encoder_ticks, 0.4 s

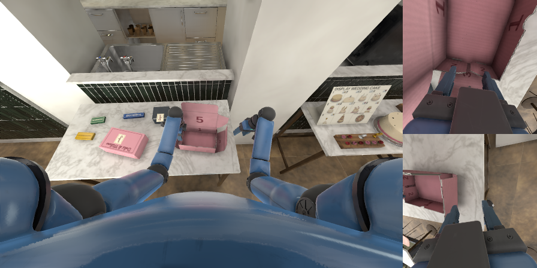R joints 13 13 99 21 -109 -13, 513 -237 147, 9 33 -94, 14 -94 -32, 55. L joints -10 18 83 0 -100 -86, 538 135 87, 1 0 -100, -99 11 -1, 63. Torso joints 757. Base. Head 0 60. Camera 95 -1 866, 50 0 -87, 0 -100 0
2195,2191,3173,2291,806,1904,55,1935,2249,2994,2045,905,1065,63,757,0,0,2048,2049,2734

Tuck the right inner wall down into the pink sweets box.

2209,2169,3060,2325,936,2011,55,1936,2244,2985,2046,918,1064,64,756,0,0,2048,2047,2733
